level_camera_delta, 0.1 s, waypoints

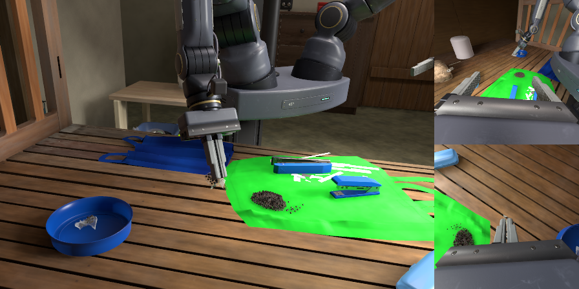R 13 298 590, 23 85 -48, -89 -2 -45, 3. L 516 127 787, -85 24 -47, -47 7 88, 110. Camera 427, 1 38 93, 100 -3 0

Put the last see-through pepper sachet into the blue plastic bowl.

R421504485499526501501 L500500500500500500500
